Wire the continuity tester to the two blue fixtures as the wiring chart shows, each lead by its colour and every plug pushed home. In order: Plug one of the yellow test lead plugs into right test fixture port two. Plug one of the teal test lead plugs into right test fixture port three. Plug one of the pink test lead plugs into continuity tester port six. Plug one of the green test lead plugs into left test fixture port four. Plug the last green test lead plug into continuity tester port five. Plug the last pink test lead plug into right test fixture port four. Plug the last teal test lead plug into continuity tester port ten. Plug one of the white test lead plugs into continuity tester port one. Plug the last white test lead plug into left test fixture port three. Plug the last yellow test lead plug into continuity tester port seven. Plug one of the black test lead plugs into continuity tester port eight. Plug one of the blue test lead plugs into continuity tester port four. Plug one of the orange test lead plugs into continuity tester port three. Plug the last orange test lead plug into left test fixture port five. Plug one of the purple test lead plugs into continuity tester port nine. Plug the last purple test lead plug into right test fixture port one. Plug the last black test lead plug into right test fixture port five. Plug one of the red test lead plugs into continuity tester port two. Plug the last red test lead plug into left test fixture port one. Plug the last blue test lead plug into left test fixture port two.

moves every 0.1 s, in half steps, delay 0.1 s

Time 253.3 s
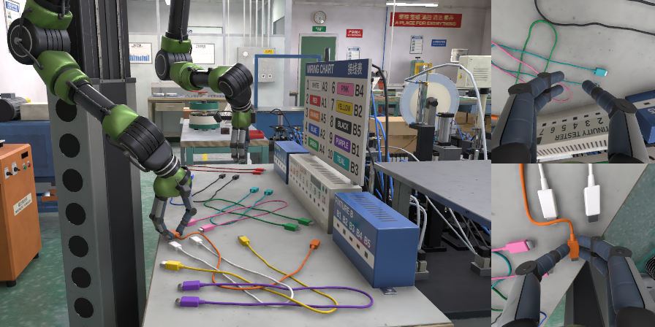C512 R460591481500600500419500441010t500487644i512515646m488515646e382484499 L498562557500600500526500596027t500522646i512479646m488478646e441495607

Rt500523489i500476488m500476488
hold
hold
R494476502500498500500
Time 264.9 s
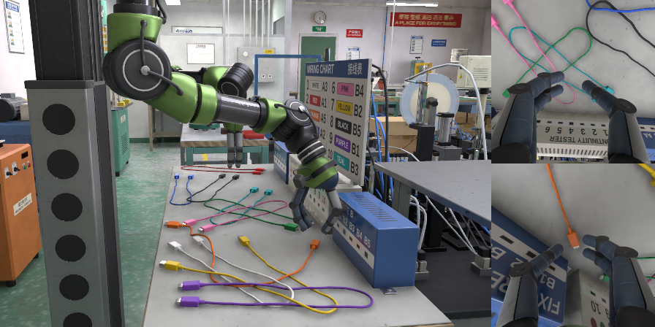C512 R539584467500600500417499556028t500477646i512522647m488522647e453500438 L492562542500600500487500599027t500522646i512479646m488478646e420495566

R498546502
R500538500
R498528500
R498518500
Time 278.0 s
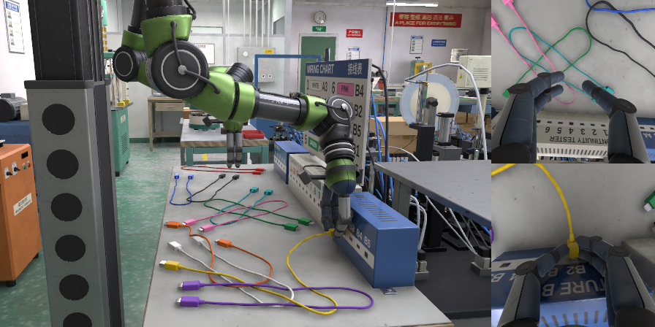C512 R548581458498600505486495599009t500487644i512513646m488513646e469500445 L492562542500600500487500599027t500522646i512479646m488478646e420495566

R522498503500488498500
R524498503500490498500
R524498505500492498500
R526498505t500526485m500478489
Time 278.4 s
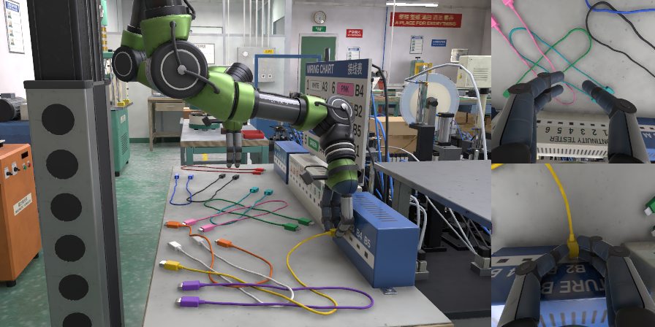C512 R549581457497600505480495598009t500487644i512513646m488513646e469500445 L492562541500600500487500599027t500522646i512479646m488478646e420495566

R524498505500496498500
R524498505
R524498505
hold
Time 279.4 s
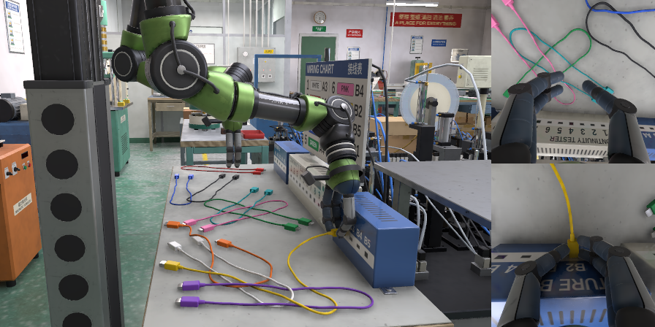C512 R550581457498600505476495597010t500487644i512514646m488513646e469500445 L492562541500600500487500599028t500523646i512478646m488477646e420495566

Rt500498500i500502500m500502500
R500494502
R500486502 L501500496500502500500
R500474502 L510504481500510500500
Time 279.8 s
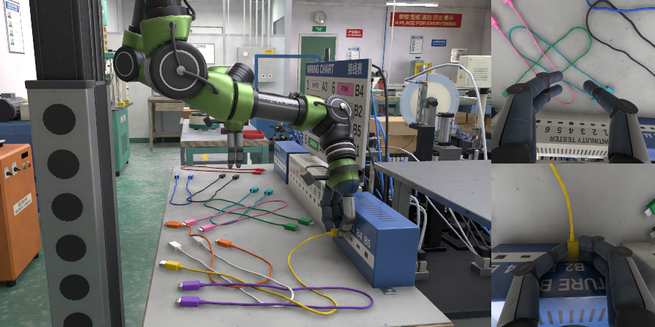C512 R550581458498600505476495597015t500484644i512516647m488515646e468500445 L493562542500600500487500599030t500524646i512477646m488477646e420495566

R498464502 L527510459500522500500
R496456499 L551520434500536502500
R488452497500498500500 L572528410500546502500
R475450491500488502500t500502500 L586534390498552500500
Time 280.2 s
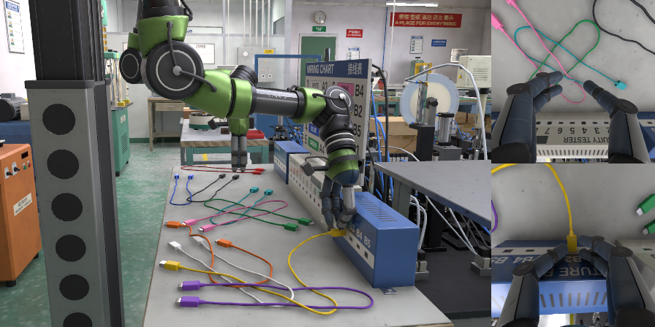C512 R549575458498600505476495597015t500484644i512516646m488515646e467500444 L498565535499600500500500600030t500524646i512477646m488477646e425497565

R462452479499480504500t500500501i500501500m500502500 L592538375496556498500
R460460447498482500500t500498501 L595540367496556498500
R461468410497492496500t500497501 L596542365498556498500
R456472382495510495500i500501500 L595540371498552498500
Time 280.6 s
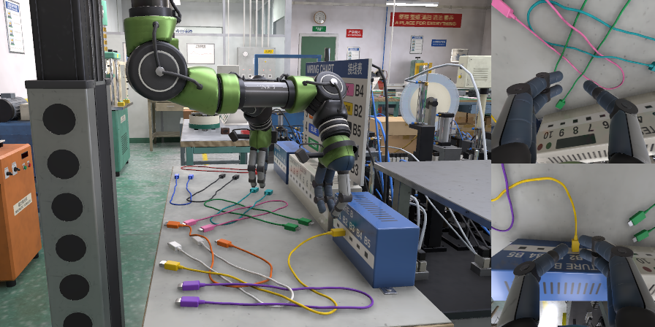C512 R544567451498600504468495595017t500483645i512517646m488517646e457500441 L515572513499600499533501594030t500524646i512477646m488477646e445500552

R452470369494526497500t500498501 L589540382498546498500
R457470378494532497500 L572544410500534498500
R467474397494532497500 L550546438
R479484431494522497500 L526536467500510498500
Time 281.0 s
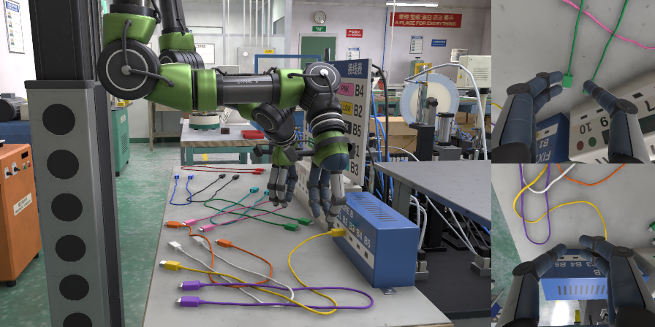C512 R538563433500600502480498598019t500481645i512517647m488517646e450500440 L526578498499600500552500586030t500524646i512477646m488477646e456499541

L512520485
hold
R496496498
L498500502500500500500
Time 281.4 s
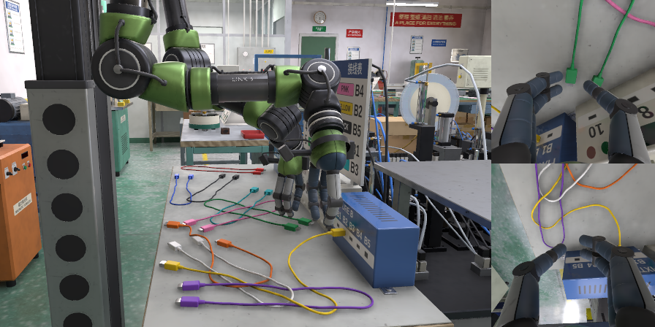C512 R536562426501600500487500599019t500481646i512517647m488517646e447499441 L529582495500600500554500584030t500524646i512477646m488477646e461498537

hold
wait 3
L498498502
R498498504
hold
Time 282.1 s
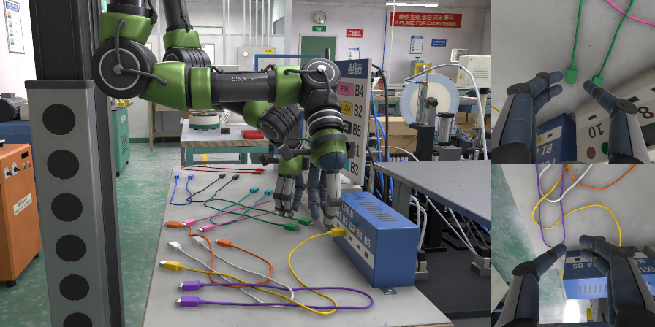C512 R536562426501600500487500599019t500481646i512517647m488517646e447499441 L529582495500600500554500584030t500524646i512477646m488477646e461498537

R498498502
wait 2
L496516498500506500500
L495532495498510500500
L495544495498510500500
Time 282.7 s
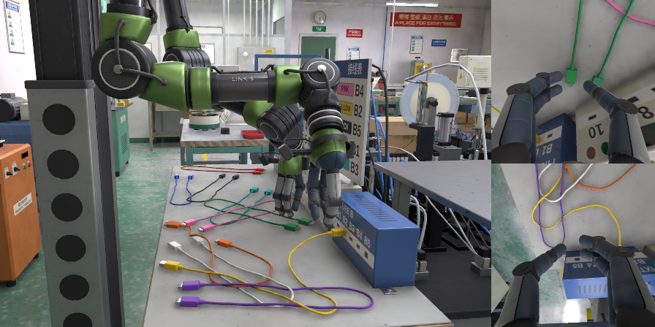C512 R536562427501600500487500599019t500481646i512517647m488517646e447499441 L529583494500600500555500583030t500524646i512477646m488477646e461498536

L494544497
L496538499
L498528500
L498518502
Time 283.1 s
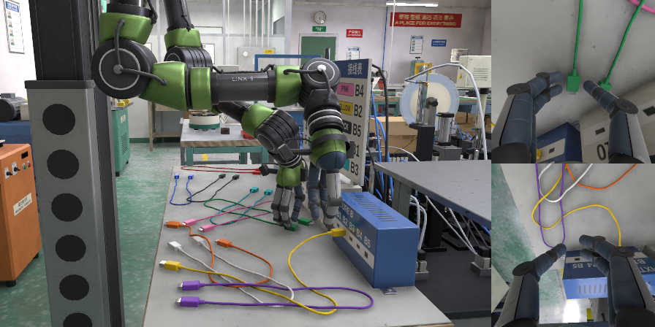C512 R536562427501600500487500599019t500481646i512517647m488517646e447499441 L528589494499600500558501581030t500524646i512477646m488477646e462497535

hold
hold
L498502502
Lt500501500
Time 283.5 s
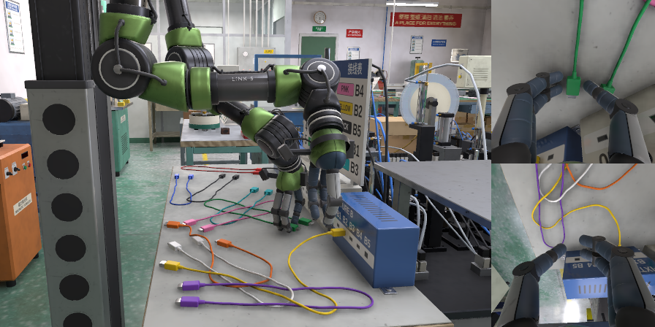C512 R536562427501600500487500599019t500481646i512517647m488517646e447499441 L528591494500600499558501581030t500524645i512477646m488477646e463497534

hold
Lt500496500i500504500m500504500
L498500502i500505500
L498498500502500500500m500505500
Lt500495500i500505500m500505500
Lt500495500i500505500m500505500
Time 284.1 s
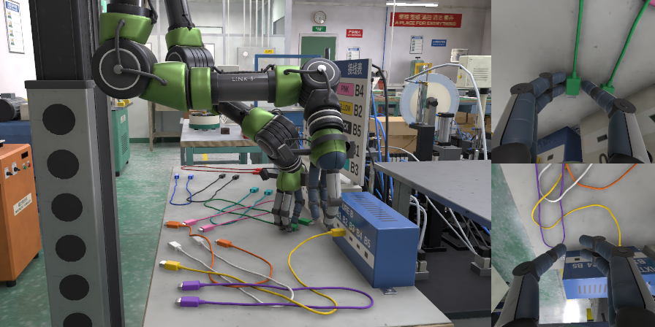C512 R536562427501600500487500599019t500481646i512517647m488517646e447499441 L529591494500600500558500581022t500521645i512481646m488481646e463497534

L498500502t500495500i500505500m500505500
Lt500499500i500501500m500501500
Lt500489495i500508497m500508497
L498500502t500478489i500517493m500516493
L498494502t500471484i500523489m500523489
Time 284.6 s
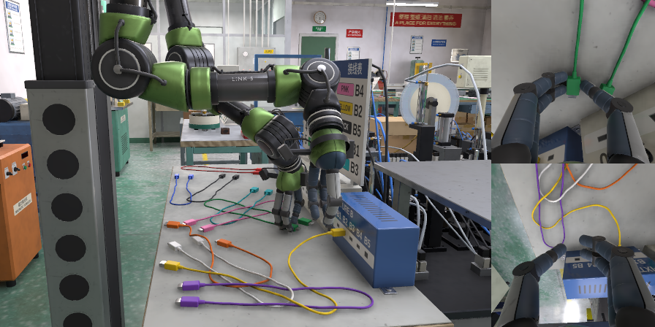C512 R536562427501600500487500599019t500481646i512517647m488517646e447499441 L528591494500600501558500581017t500518645i512484647m488484647e464497534

L498484502
L492466499500498500500t500474487i500524489
L484448496t500477489i500522490m500522491
L468434486500512500500t500482492i500518492m500517493
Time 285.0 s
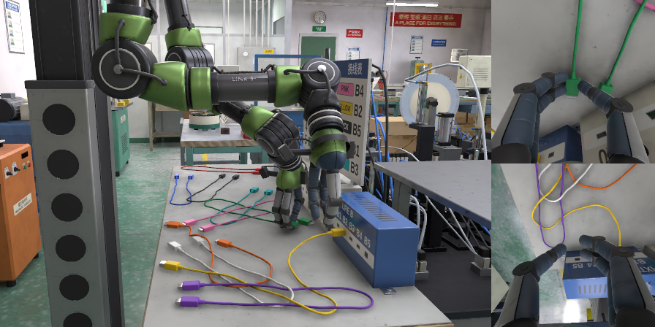C512 R536562427501600500487500599019t500481646i512517647m488517646e447499441 L528588494500600501558500582014t500515644i512484647m488484646e462497535

L449428473500530500500t500483493i500518493
L426444460500550500500t500480491i500520492m500519492
L412468451500566500500t500477489i500522490m500521491
L404494446500574500500t500474486i500524488m500523489
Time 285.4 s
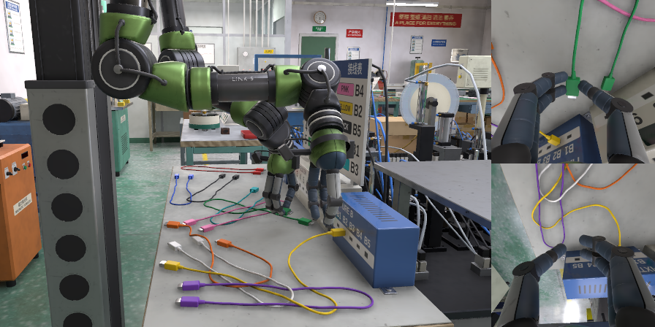C512 R536562427501600500487500599019t500481646i512517647m488517646e447499441 L520578489500600501571500571014t500516644i512484647m488484646e454499541

L406516446498576500500i500524489
L421542454498564500500t500474487
L440564464498548502500
L461570477498530502500
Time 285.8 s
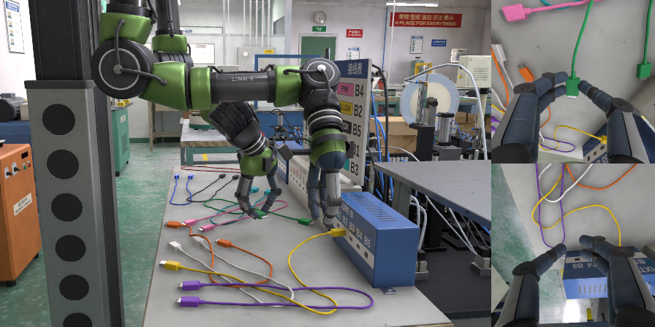C512 R536562427501600500487500599019t500481646i512517647m488517646e447499441 L507580481501600501591499542014t500515644i512484646m488484646e449500545

L477562487
L489540495
hold
Lt500480491i500520491m500519492
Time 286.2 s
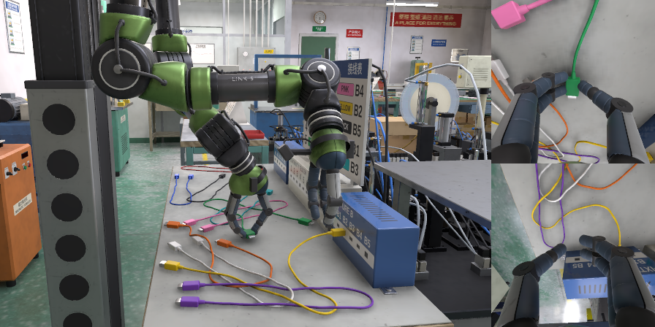C512 R536562427501600500487500599019t500481646i512517647m488517646e447499441 L503590478500600500595500530014t500515644i512484646m488484646e450500543

Lt500483493i500518493m500517493
hold
hold
Lt500491497i500509497m500509497
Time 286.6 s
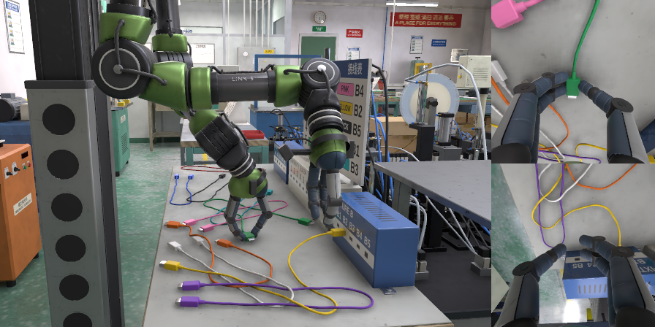C512 R536562427501600500487500599019t500481646i512517647m488517646e447499441 L502591478500600500596500530015t500516644i512484646m488484646e450500543

L496498499t500499500i500501500m500501500
Lt500501500i500499500m500498500
Lt500502500i500497500m500497500
Lt500503499i500496499m500496499
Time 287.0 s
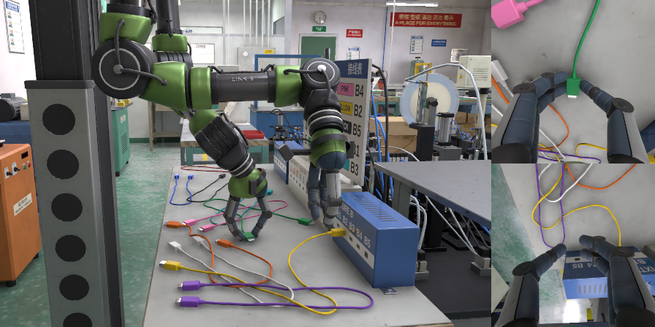C512 R536562427501600500487500599019t500481646i512517647m488517646e447499441 L502591478500600500595500530019t500518645i512482647m488482647e450500543

L498500502t500505500i500494500m500495500
Lt500505500
L498498502i500497500
L498494502t500502501
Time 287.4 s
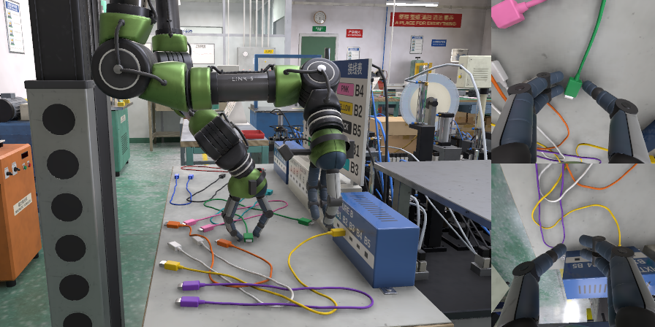C512 R536562427501600500487500599019t500481646i512517647m488517646e447499441 L502591478500600500595500530028t500523645i512477647m488478646e450500543

L498486502m500499500
L498476500
L498466500
L498458502
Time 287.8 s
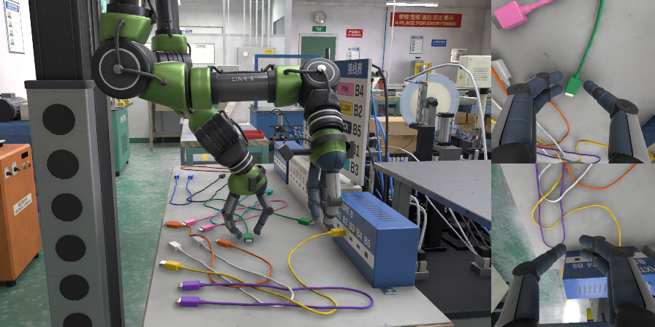C512 R536562427501600500487500599019t500481646i512517647m488517646e447499441 L502589478500600500595500530031t500525646i512476646m488477647e449500544

L498452504
L498448516500498502500
L498444534498494504500
L495444574497486506500
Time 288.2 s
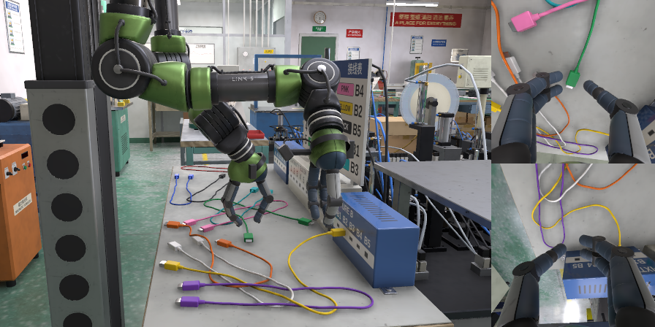C512 R536562427501600500487500599019t500481646i512517647m488517646e447499441 L502581479499600500595501530031t500525646i512476646m488477647e448500547

L494446612497478508500
L496448647499470508500
L499450665501462506500
L502452674503454504500
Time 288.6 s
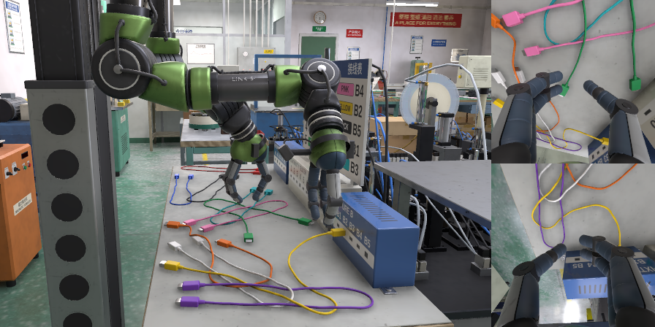C512 R536562427501600500487500599019t500481646i512517647m488517646e447499441 L502573497496600497591505542031t500525646i512476646m488477647e441500558

L504452678505448505500
L503454680506442503500
L501456682508438501500
L497458681510434501500
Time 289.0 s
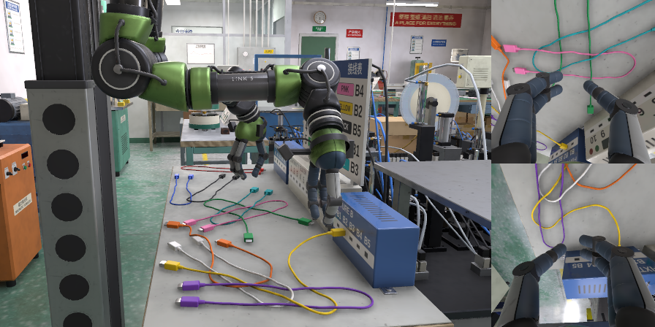C512 R536562427501600500487500599019t500481646i512517647m488517646e447499441 L503565525493600497575507566031t500525646i512476646m488477647e427497567

L493458681510430499500
L487458682512428500500
L483458681512426500500
L481456681512426500500
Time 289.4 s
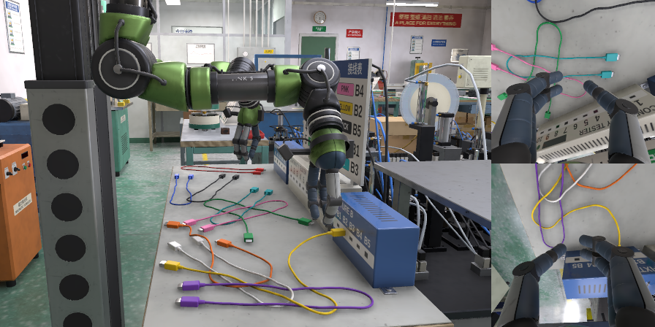C512 R536562427501600500487500599019t500481646i512517647m488517646e447499441 L502558554494600499545504589031t500525646i512476646m488477647e415494561

L483456681512426500500
L487458680508432497500
L494460675507438495500
L494466657503450492500
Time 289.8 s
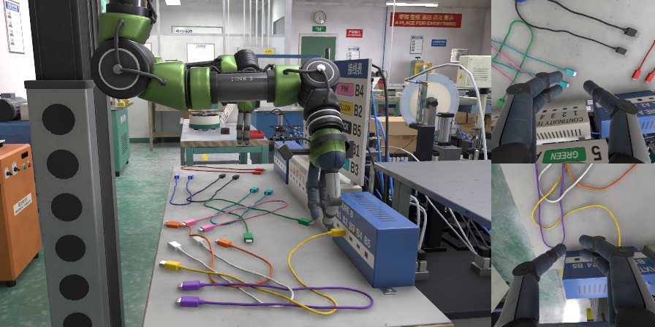C512 R536562427501600500487500599019t500481646i512517647m488517646e447499441 L500552582495600500508500600031t500525646i512476646m488477647e416495546

L495472632501464490500
L495482590501478492500
hold
hold
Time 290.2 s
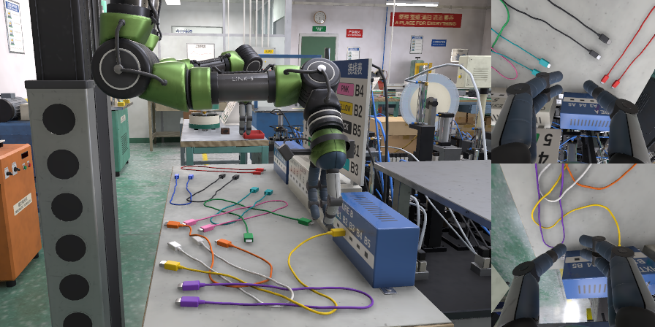C512 R536562427501600500487500599019t500481646i512517647m488517646e447499441 L500548601499600499489501599031t500525646i512476646m488477647e427498541

hold
hold
hold
hold
hold
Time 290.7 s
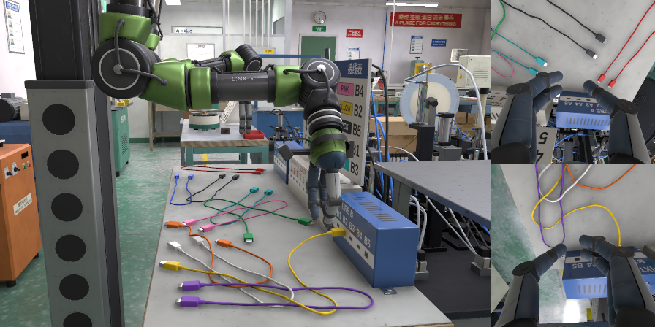C512 R536562427501600500487500599019t500481646i512517647m488517646e447499441 L500547603500600500487500599031t500525646i512476646m488477647e429498541

hold
L500498500
hold
hold
L498500498
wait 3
B500504500
B501516499
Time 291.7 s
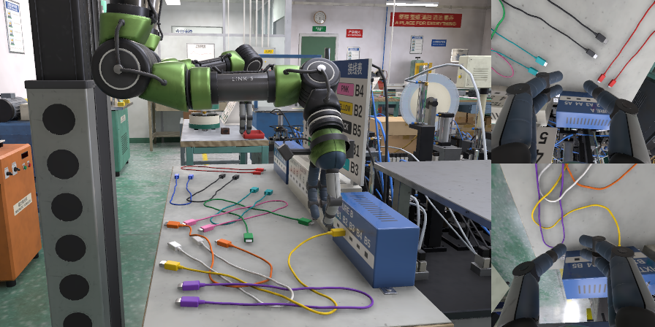C512 R536562427501600500487500599019t500481646i512517647m488517646e447499441 L500547603500600500487500599031t500525646i512476646m488477647e429498541

B503530499
B504540499
B503542499
B503535499
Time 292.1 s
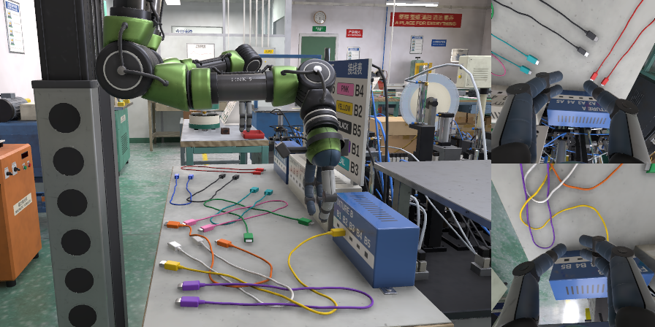C512 R535562437501600501488499599019t500481646i512517647m488517646e447499452 L500547613500600501488499599031t500525646i512476646m488477647e429498552

B502520499
hold
hold
hold
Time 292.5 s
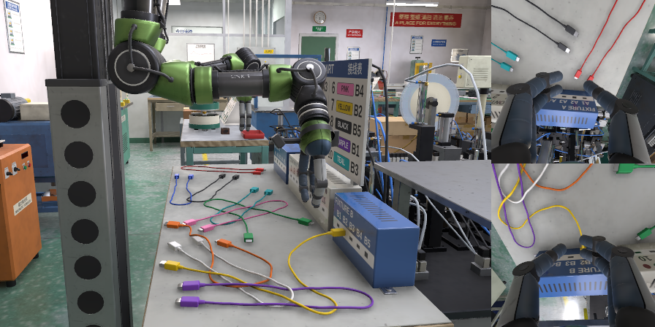C512 R535562449501600499488501599019t500481646i512518647m488517646e446499463 L500548625500600499488501599031t500525646i512476646m488477647e427498562

hold
hold
hold
hold
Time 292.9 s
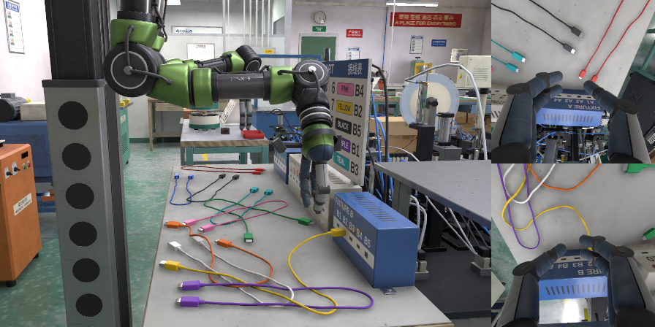C512 R535562447501600500488500599019t500481646i512518647m488517646e446499462 L500547623500600500488500599031t500525646i512476646m488477647e428498562

hold
hold
hold
hold
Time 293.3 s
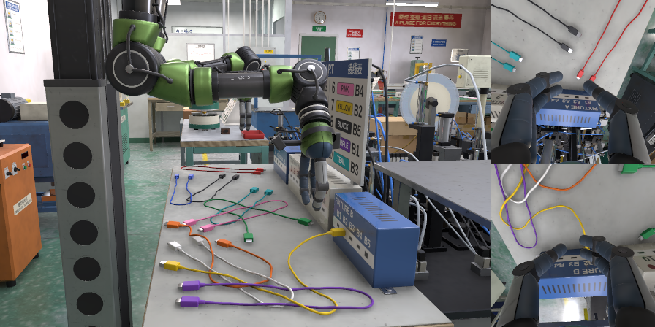C512 R535562448501600500488500599019t500481646i512518647m488517646e446499462 L500547624500600500488500599031t500525646i512476646m488477647e428498562

hold
hold
R495502528498496502500t500496500i500504500m500505500
R491506555498488502500t500494500i500506500m500506500
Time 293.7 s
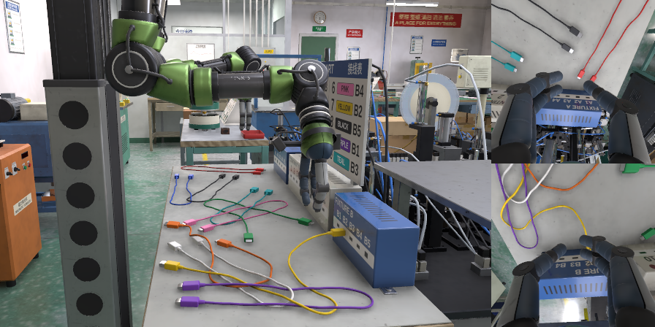C512 R535562447501600500488500599019t500481646i512518647m488517646e446499462 L500547623500600500488500599031t500525646i512476646m488477647e428498562

R485510593496478503500
R479514622495468505500
R478518648497458506500
R480524665502452504500
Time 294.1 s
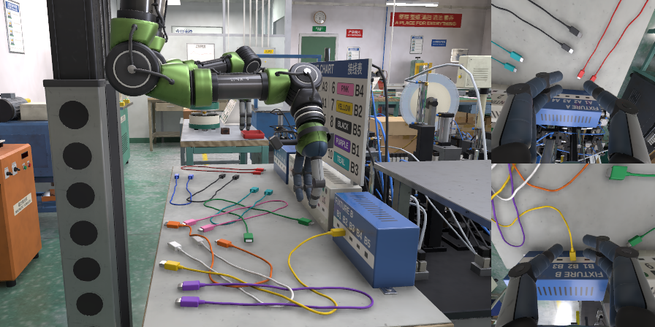C512 R533564462499600497475503597030t500475646i512523647m488523646e447499459 L500547623500600500488500599031t500525646i512476646m488477647e428498562

R483524675504448502500
R484524681506448503500
R482522683506448503500
R480520683508450501500
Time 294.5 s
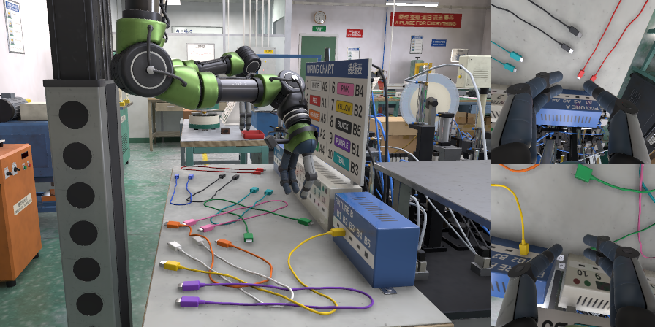C512 R531567486498600497453502588031t500475646i512523647m488523646e451500458 L500547624500600500488500599031t500525646i512476646m488477647e428498562

R474518682508452501500
R470518682506454499500
R466520681506456499500
R464524681506458499500
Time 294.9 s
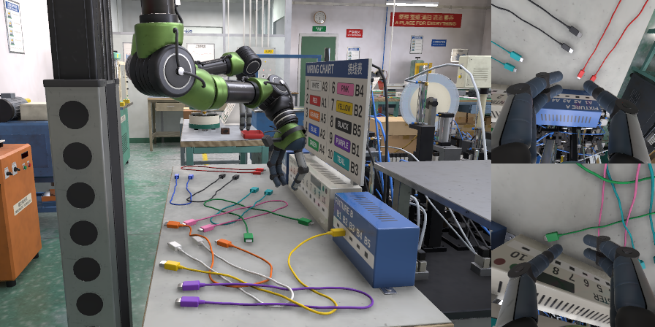C512 R528570515498600498431500573031t500475646i512523647m488523646e460500465 L500547624500600500488500599031t500525646i512476646m488477647e428498562

R464526681506460499500
R464528679506462497500
R469526672504464497500
R475524660504466497500
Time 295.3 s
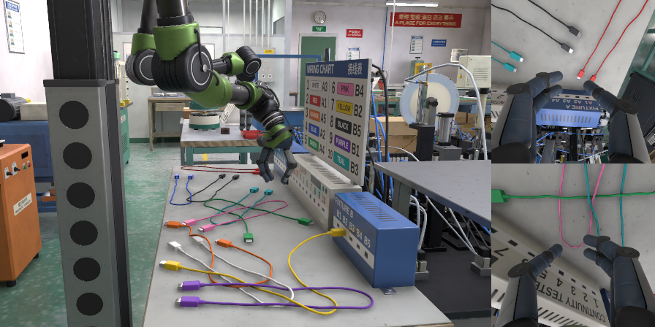C512 R523575544500600500417500555031t500475646i512523647m488523646e468498480 L500547624500600500488500599031t500525646i512476646m488477647e428498562

R483528625500472500500
R487532587498480502500
R492524547
R495514522
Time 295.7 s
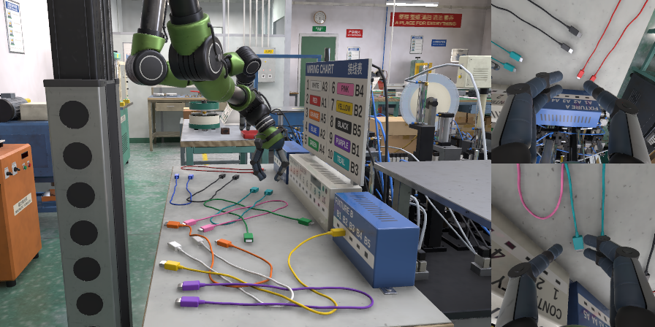C512 R520580566501600500409501541031t500475646i512523647m488523646e473492498 L500547624500600500488500599031t500525646i512476646m488477647e428498562

hold
hold
hold
hold
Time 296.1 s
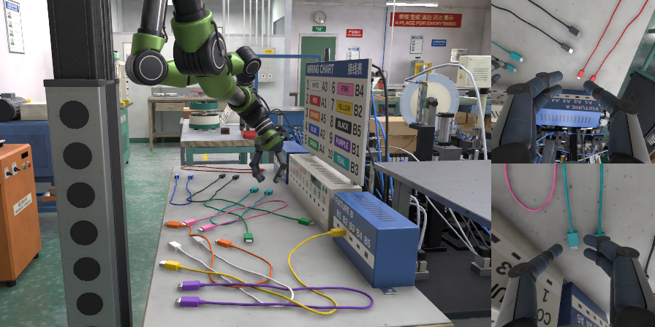C512 R519582568500600500408500539031t500475646i512523647m488523646e474490502 L500547624500600500488500599031t500525646i512476646m488477647e428498562

hold
hold
R498498496
R499498494
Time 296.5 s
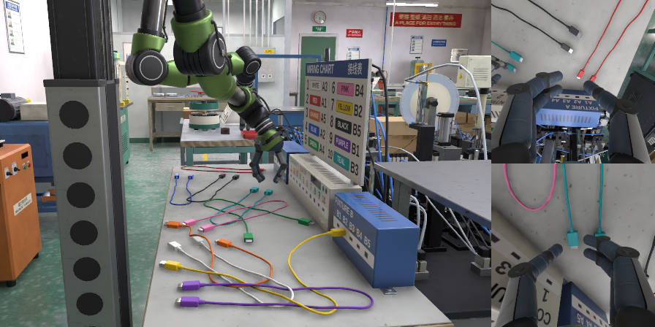C512 R519582569500600500408500539031t500475646i512523647m488523646e474490502 L500547624500600500488500599031t500525646i512476646m488477647e428498562

hold
hold
hold
hold
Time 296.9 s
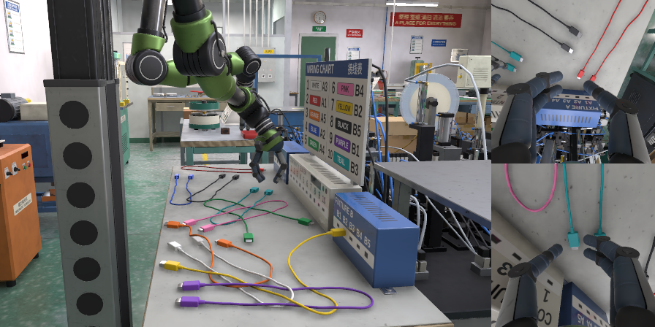C512 R519582568500600500408500539031t500475646i512523647m488523646e474490502 L500547624500600500488500599031t500525646i512476646m488477647e428498562

R498516500500496500500
R498532500502492500500
R498544500
R498546498
